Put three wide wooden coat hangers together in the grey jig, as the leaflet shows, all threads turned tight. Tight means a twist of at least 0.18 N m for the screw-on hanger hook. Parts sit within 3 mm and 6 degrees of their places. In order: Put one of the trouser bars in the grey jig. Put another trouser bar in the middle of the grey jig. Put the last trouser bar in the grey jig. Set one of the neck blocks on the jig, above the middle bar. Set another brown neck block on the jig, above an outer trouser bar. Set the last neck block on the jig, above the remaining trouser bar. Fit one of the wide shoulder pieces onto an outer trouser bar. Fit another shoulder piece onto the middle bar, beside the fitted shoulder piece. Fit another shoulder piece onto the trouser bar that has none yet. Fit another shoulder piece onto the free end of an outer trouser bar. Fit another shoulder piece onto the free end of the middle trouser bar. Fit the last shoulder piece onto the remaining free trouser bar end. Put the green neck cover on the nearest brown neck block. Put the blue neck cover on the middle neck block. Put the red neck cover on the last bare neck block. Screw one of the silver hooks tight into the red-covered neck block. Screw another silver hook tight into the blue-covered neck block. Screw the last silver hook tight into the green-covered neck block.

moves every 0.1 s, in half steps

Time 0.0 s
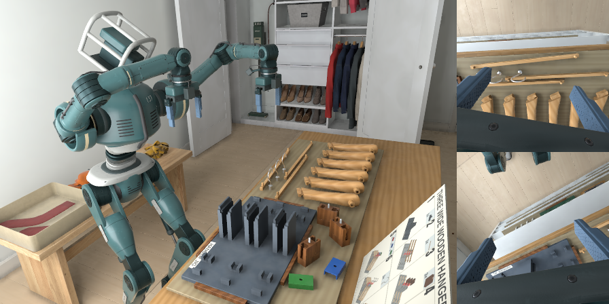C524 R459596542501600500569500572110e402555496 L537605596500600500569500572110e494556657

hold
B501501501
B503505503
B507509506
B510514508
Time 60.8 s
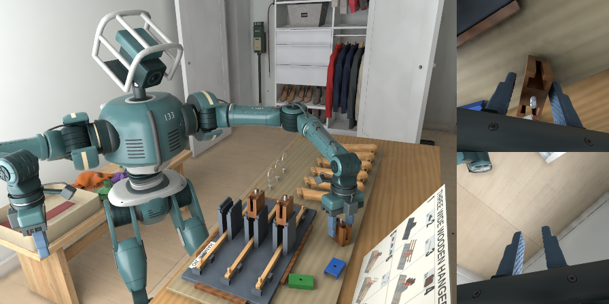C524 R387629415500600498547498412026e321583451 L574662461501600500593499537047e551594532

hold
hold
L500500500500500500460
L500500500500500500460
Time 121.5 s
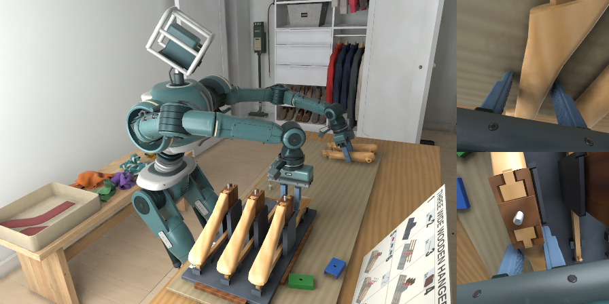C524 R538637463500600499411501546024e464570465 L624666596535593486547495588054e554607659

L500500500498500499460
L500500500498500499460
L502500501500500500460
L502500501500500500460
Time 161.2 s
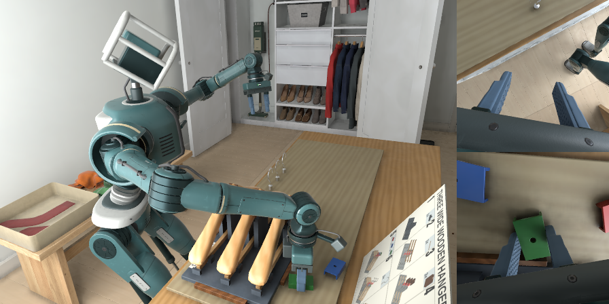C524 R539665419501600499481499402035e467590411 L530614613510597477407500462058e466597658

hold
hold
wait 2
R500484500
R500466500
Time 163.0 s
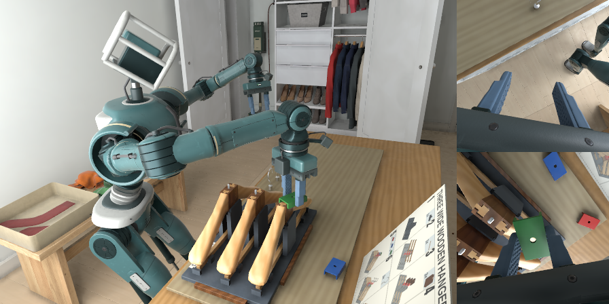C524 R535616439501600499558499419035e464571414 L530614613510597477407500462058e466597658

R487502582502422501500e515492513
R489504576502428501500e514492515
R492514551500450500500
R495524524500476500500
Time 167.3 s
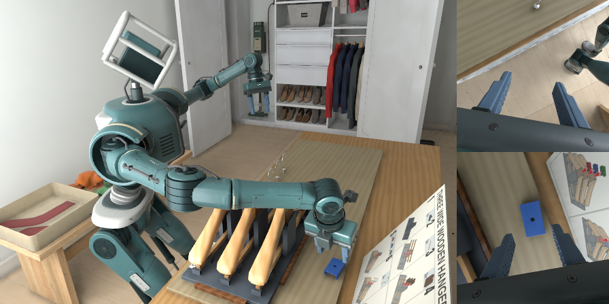C524 R560651426520594527580500441053e474593416 L530614613510597477407500462058e466597658

R503520500
R500506500
hold
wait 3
R504514505
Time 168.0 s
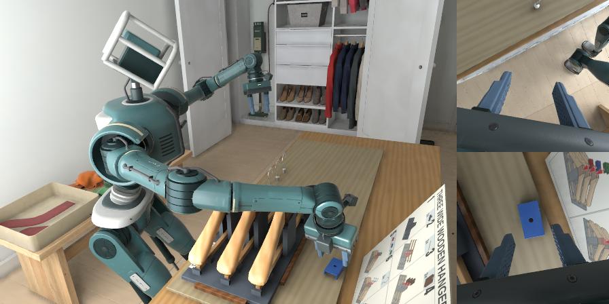C524 R560652426521594527580499440053e474594416 L530614613510597477407500462058e466597658

R506530509503502500500
R508544513
R509548514500500500500
R509540514
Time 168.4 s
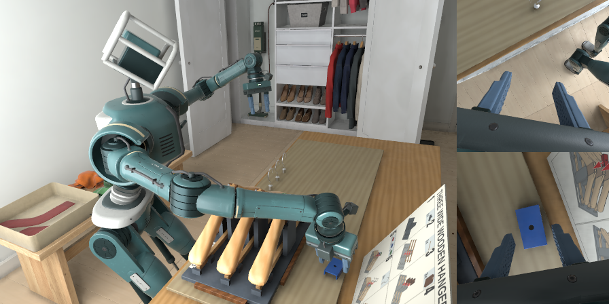C524 R562661429521594528580500440053e476598418 L530614613510597477407500462058e466597658

R506528509
R503516502
hold
hold
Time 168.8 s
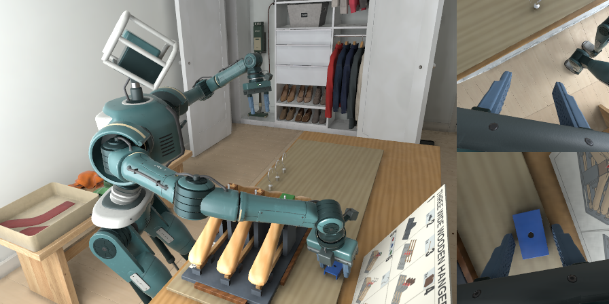C524 R563665430521594527580500440053e477600420 L530614613510597477407500462058e466597658

R499500502500500500460
R500500500500500500460
R500500500500500500460
R500500500500500500462
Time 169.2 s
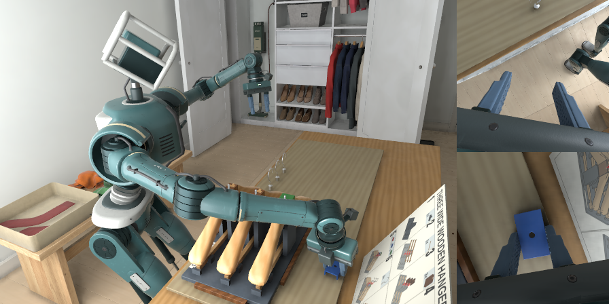C524 R563665430521594527580500440035e477600420 L530614613510597477407500462058e466597658

hold
hold
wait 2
R500486500
R500468500
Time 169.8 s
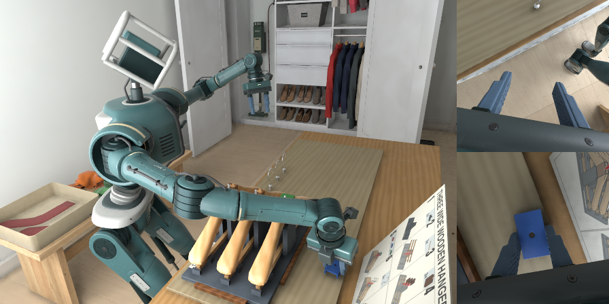C524 R563663430521594527580500440035e477600419 L530614613510597477407500462058e466597658

R495448504
R487436511500498500500
R475418517
R464404526502496501500e467448473
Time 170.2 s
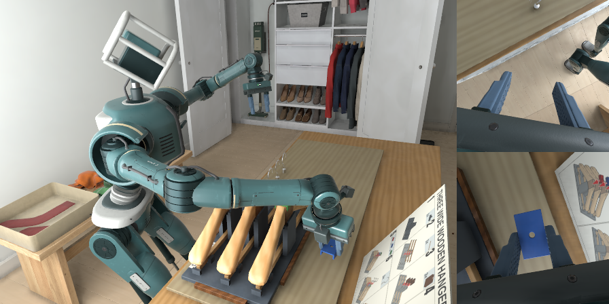C524 R559647432521594527581499441035e473593416 L530614613510597477407500462058e466597658

R457396528502494501500
R456394530500494500500
R456396530500494500500
R455400531502494501500
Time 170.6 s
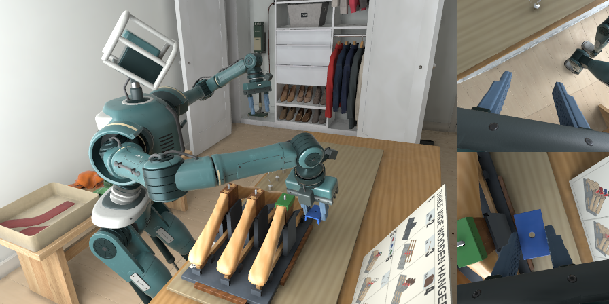C524 R549625439520594528583499444035e465583411 L530614613510597477407500463058e466596658

R444422538500494503500
R438448544499494502500
R439474542500494500500
R442492539502494501500e466496482
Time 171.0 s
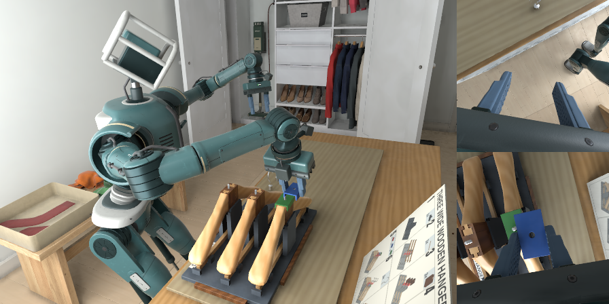C524 R536615447519594528585498448035e458579407 L529614613510597477407500462058e466596658

R430500548502494501500e460498480
R416500557502492501500e455500480
R412500559502492501500
R420504555502494501500
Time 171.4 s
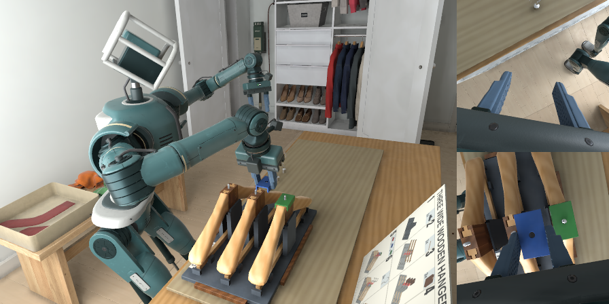C524 R521615458518594530588499452035e449579403 L529614613510597477407500462058e466597658

R448514536502496501500
R478524516
R495518504
R500506500
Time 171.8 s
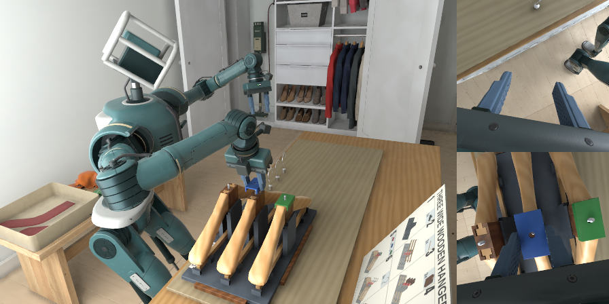C524 R514619462517594530588499453035e446581401 L530614613510597477407500462058e466597658

hold
hold
R502510501497498500500
R500520500494498501500
R500524500
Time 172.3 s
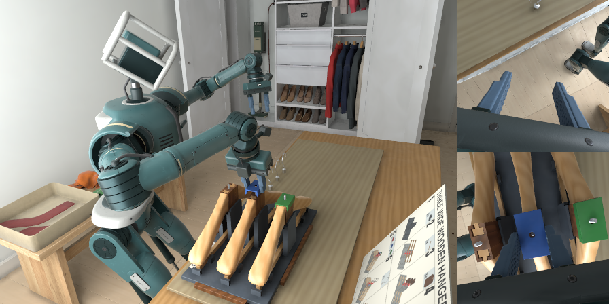C524 R514621462516595528589498454035e447581401 L530614613510597477407500462058e466597658

R500522500
R500520500
R500520500
R500516500
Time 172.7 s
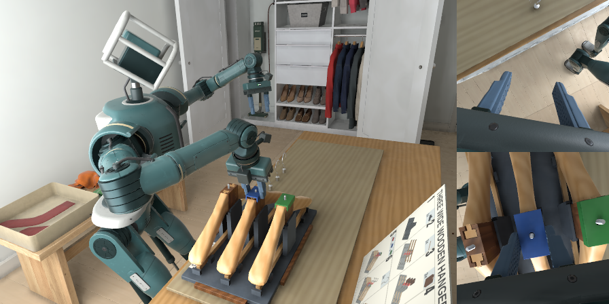C524 R514626462516595528589499454035e447583401 L530614613510597477407500462058e466597658

R500512500
R500506500
hold
hold
R500504500497500500518
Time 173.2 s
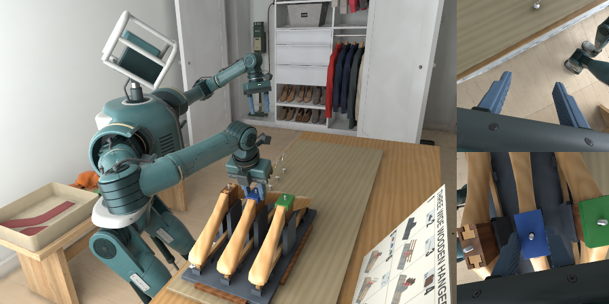C524 R514626463517594529589498454035e447583401 L529614613510597477407500462058e466597658

hold
R500502500499500502500
hold
hold
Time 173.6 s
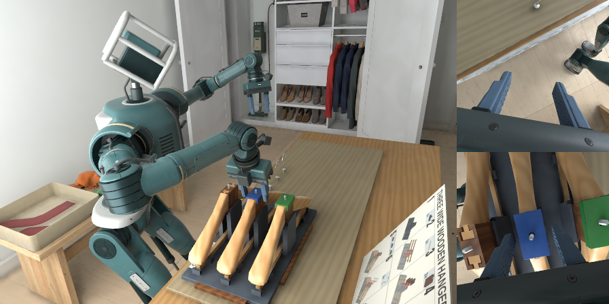C524 R514627463516595528589499454053e447583401 L530614613510597477407500462058e466597658

hold
R500486500
R501472496
R507464480494496501500
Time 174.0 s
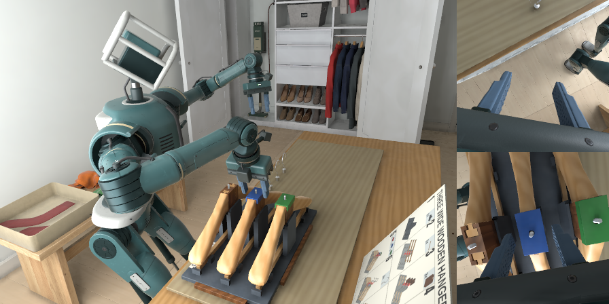C524 R514623462516595527589498454053e447582401 L530614613510597477407500462058e466597658

R514468458488492503500
R526482425481488506500e511482508
R533494398474484508500e511482508
R535502385468482509500
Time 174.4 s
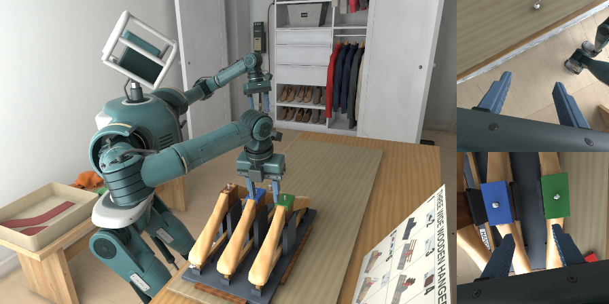C524 R519620447510598516592497462053e449579403 L530614613510597477407500463058e466597658

R537506383468482509500
R538516384468482509500
R537528386467482508500
R533548395470482507500
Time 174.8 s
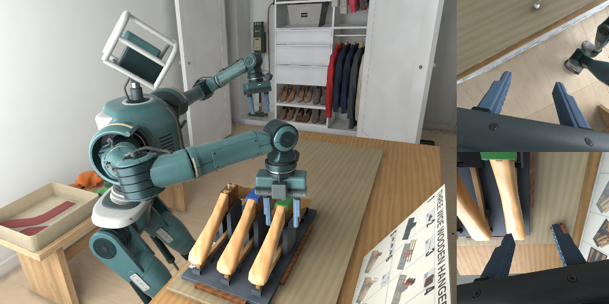C524 R528624420502600491597496477053e454579405 L530614613510597477407500462058e466597658

R530566403471482509500
R527580413472484507500e526516509
R527588423474486505500
R524586431478486503500
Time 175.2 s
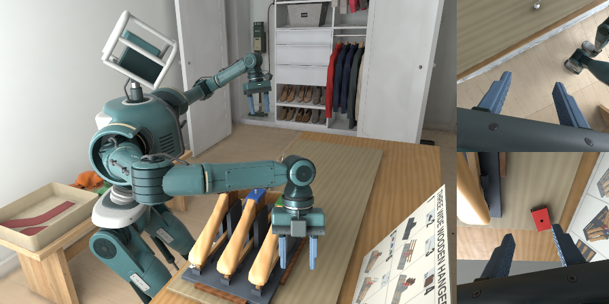C524 R533638404499597475599498487053e460582407 L530614613510597477407500462058e466597658

R519580440480488503500
R514562461486492502500
R506542482
R502520494
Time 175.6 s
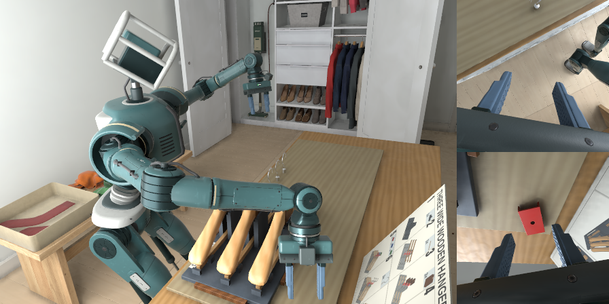C524 R536652395498594466600500493053e463587409 L530614613510597477407500462058e466597658

hold
hold
hold
hold
R500516497
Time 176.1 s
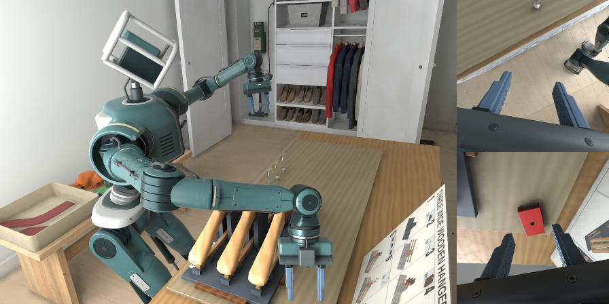C524 R536652394499594466600499493053e463588408 L530614613510597477407500462058e466597658

R500532490
R499544484
R500548483
R498542486
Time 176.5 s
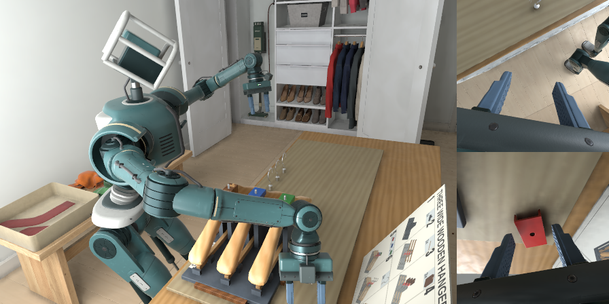C524 R536662391498594466600499493053e464591409 L530614613510597477407500462058e466597658

R500530490
R499516494
hold
hold
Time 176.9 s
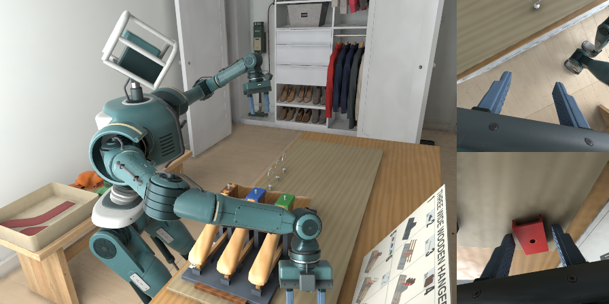C524 R536665390498594465600499494053e465593409 L530614613510597477407500462058e466597658

R500500500500500500460
R500500500500500500460
R500500500500500500460
R500500500500500500460
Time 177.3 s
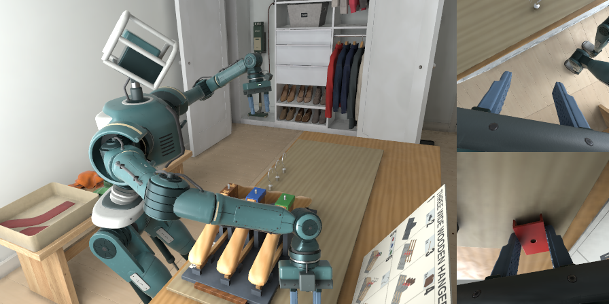C524 R536665390498594465600499494035e465593409 L530614613510597477407500462058e466597658

R500500500500500500465
hold
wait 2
R500486500
R499468502
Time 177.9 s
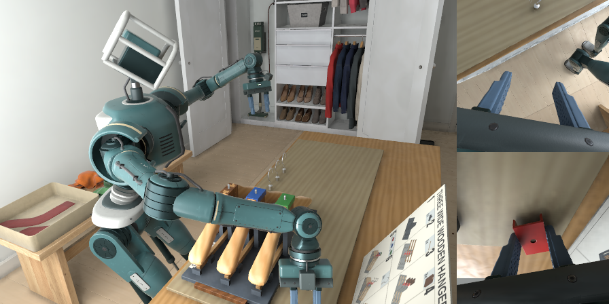C524 R536663390498594465600499493035e464593409 L530614613510597477407500462058e466597658

R496450509500502500500
R492436521500504500500
R483422540500506500500e482460494
R472412554502508501500
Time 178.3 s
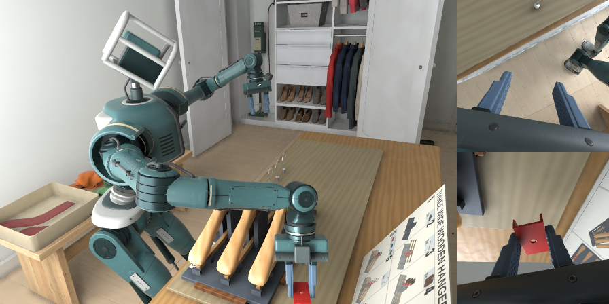C524 R533648397498594465600499490035e461587407 L530614613510597477407500462058e466597658

R468406563500510503500
R467406565500512503500
R467406565499512502500
R466408567500512500500
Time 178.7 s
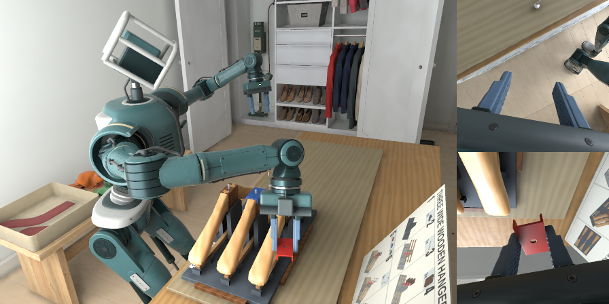C524 R526628410495594466598499482035e457579407 L530614613510597477407500462058e466597658

R463418577500512500500
R460434585502514501500e499456514
R459458582500514503500e504456518
R463480577500512503500e503460517
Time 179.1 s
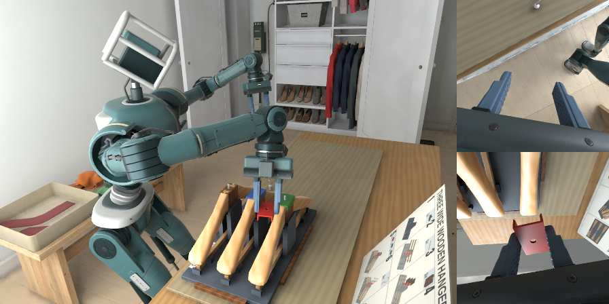C524 R518616426492594466597499474035e457571409 L530614613510597477407500463058e466597658

R465494571502510501500e503464517
R465498574502510501500e505472516
R459500586500512500500e513480519
R452500599500514500500e521480525
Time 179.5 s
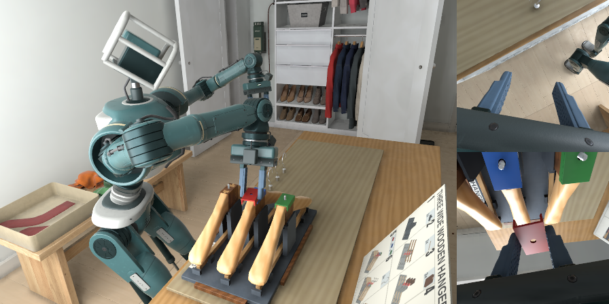C524 R509615445489594467594499466035e458564413 L530615613510597477407500462058e466597658

R449500606502514501500e526474532
R448500608502514501500
R450502602502514501500
R458504591502514501500
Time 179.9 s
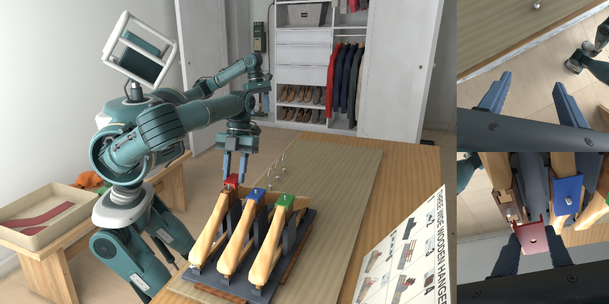C524 R498615467486594468590499456035e464559421 L530614613510597477407500462058e466597658

R473514557
R488522526
R497518508
hold
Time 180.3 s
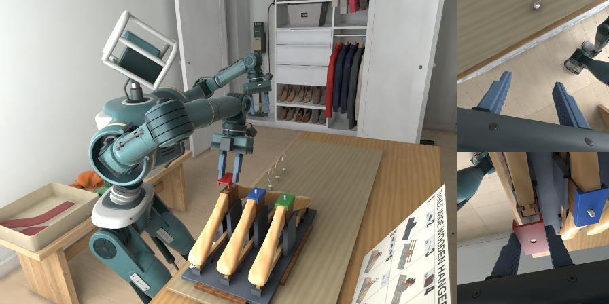C524 R495619473485594469589500454035e468558424 L530614613510597477407500463058e466597658

hold
hold
R501510498498502499500
R501520498
R500524500
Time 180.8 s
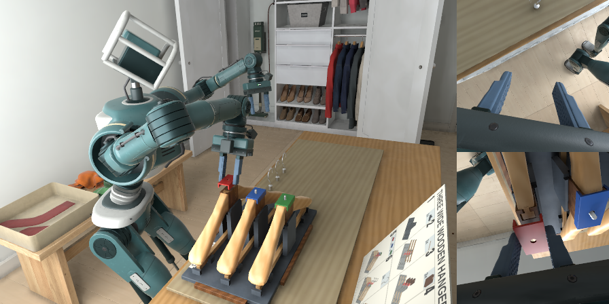C524 R495620473485594469588499453035e469559425 L530614613510597477407500462058e466597658

R502522501
R500520500e504500505
R500518500e504500505
R500516500
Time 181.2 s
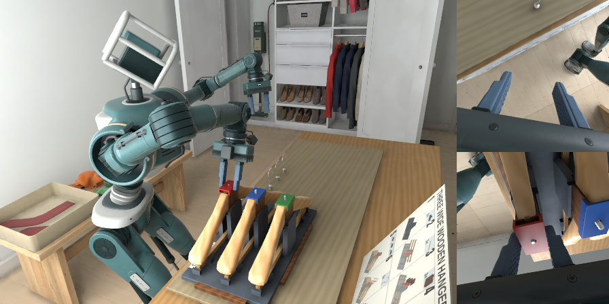C524 R496625473485594469589499453035e470560425 L529614613510597477407500462058e466597658

R500514500
hold
hold
R501502498497500500518
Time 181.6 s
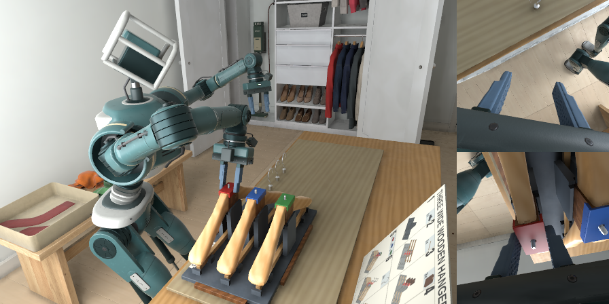C524 R496627473485594469588499453035e470560425 L529614613510597477407500462058e466597658

hold
R500502500500500500500
hold
hold
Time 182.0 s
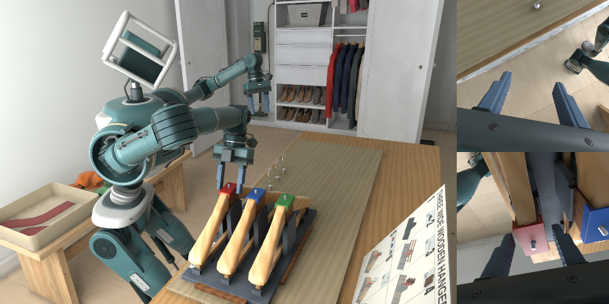C524 R496627473485594468589499453053e470560425 L530614613510597477407500462058e466597658

hold
R500490500
R500478500
R500462500
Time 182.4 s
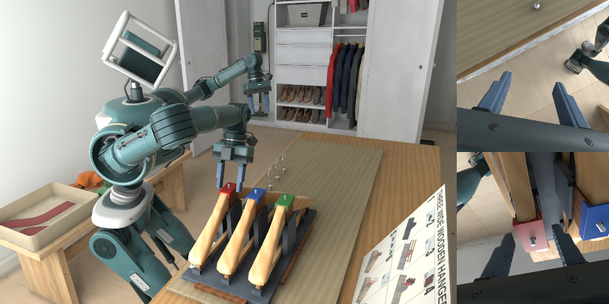C524 R496625473485594468588499453053e470560425 L530614613510597477407500462058e466597658

R500452500
R500458500
R500470500
R500486500
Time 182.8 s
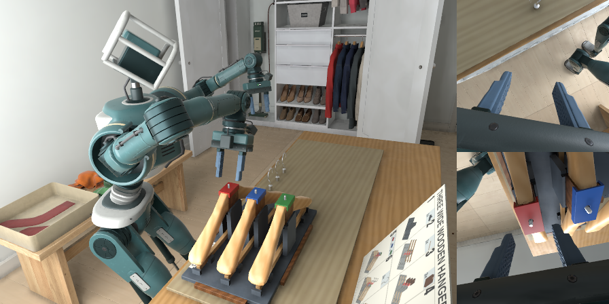C524 R495616473485594469588499453053e468557425 L530614613510597477407500462058e466597658

R500496500
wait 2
B500501499
B501504497
B502508495
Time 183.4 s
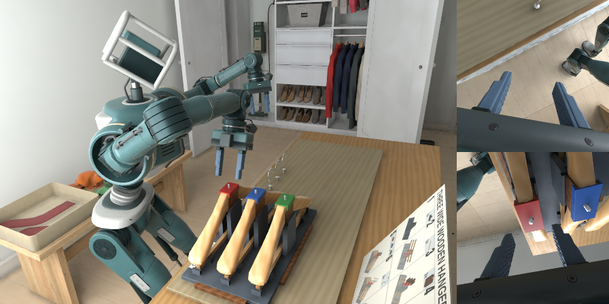C524 R495616473485594469588499453053e467557425 L530614613510597477407500463058e467597659

B502513492
B503517489
B504520487
B505523485
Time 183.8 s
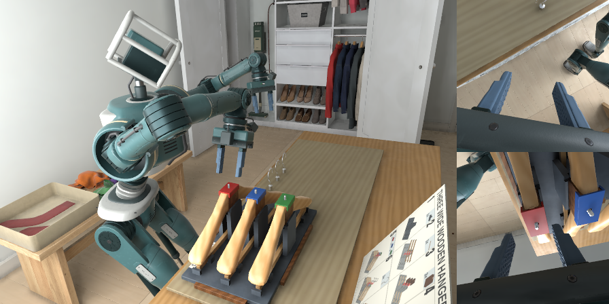C524 R496616477484594469587499450053e466557430 L535614616509597476406500466058e473597664

B505527482
B505530480
B506533478
B507534477
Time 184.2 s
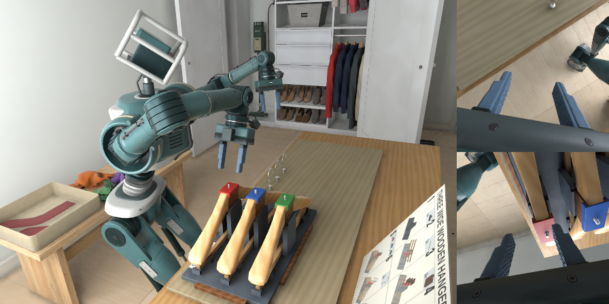C524 R497616485482594470584499445053e464557440 L543614621508597476404500471058e485597672

B507536476
B507537476
B508538475
B508538475
